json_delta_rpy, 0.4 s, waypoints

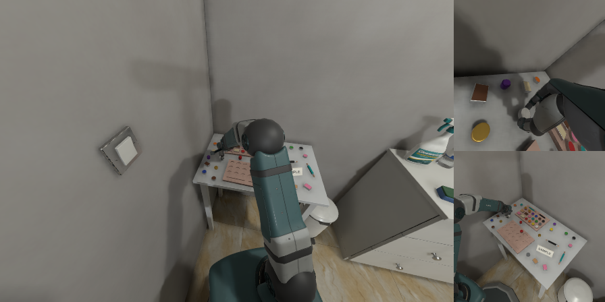R 680 92 25, 0 0 -100, 99 12 0, 10, tips 15 29 124, 15 65 125, 7 44 72. Base. Camera 22 160 687, 72 -11 -68, -15 -99 0

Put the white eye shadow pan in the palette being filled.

{"arm": {"position": {"x": -25.6, "y": -32.6, "z": 24.3}, "rotation": {"roll": -0.1, "pitch": -0.1, "yaw": -0.9}, "grip": 0.00, "thumb": {"thumb_x": 0.9, "thumb_y": 9.1, "thumb_z": -2.1}, "index": {"index_x": 1.2, "index_y": -8.5, "index_z": -2.3}, "middle": {"middle_x": 0.0, "middle_y": 0.1, "middle_z": -3.9}}, "base": {"forward": 0.1, "left": 0.0, "turn_left": 0.0}}
